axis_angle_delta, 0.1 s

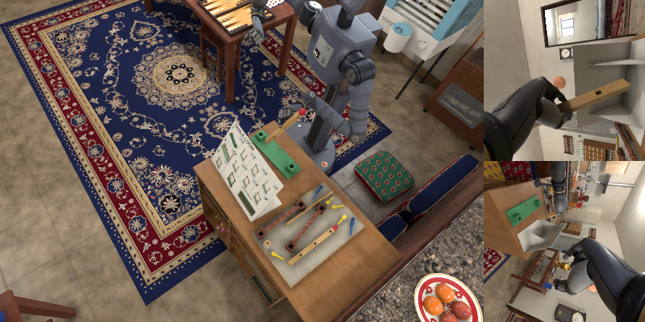R 437 -200 430, 79 21 -57, -26 97 0, 30, tips 15 16 124, 15 78 125, 6 43 74, -10 40 66, -21 39 60. L 421 217 257, 58 74 -34, -79 41 -46, 7, tips 15 -31 124, 16 -62 126, 7 -45 63, -10 -43 56, -22 -42 51. Base. Camera 1030 949 1499, -23 -44 -87, -91 41 4

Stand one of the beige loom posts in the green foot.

right position: 0.0 0.0 0.0; gripper: 3.1; thumb: -0.1 -0.1 0.0; index: 0.0 0.0 0.0; middle: 0.0 0.0 0.0; ring: 0.0 0.0 0.0; little: 0.0 0.0 0.0
left position: 0.5 -3.9 -0.1; rotation: 0.47 0.34 -0.82 9.1; gripper: 0.0; thumb: 0.2 -2.6 -1.0; index: 0.5 2.7 -1.1; middle: 0.0 0.1 0.0; ring: 0.0 0.0 0.0; little: 0.0 0.0 0.0
base: 0.0 0.0 0.0
